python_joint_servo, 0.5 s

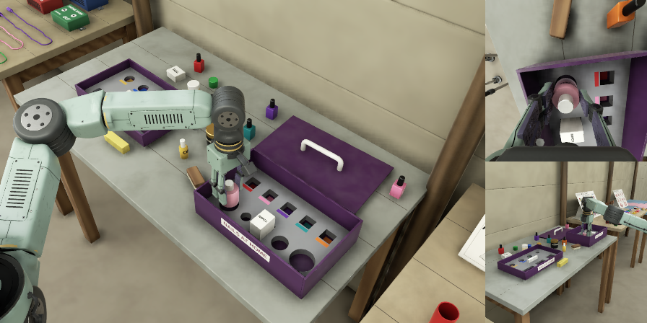R joints -53 109 88 93 71 91 53, 753 38 83, 0 0 -100, 100 -8 0, 45. Torso joints 573. Base. Camera 280 -507 914, 48 51 -71, 73 -68 1
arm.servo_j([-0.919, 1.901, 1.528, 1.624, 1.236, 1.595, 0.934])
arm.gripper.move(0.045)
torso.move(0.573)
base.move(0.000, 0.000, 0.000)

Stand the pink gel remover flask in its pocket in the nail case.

arm.servo_j([-0.923, 1.888, 1.540, 1.635, 1.250, 1.579, 0.931])
arm.gripper.move(0.040)
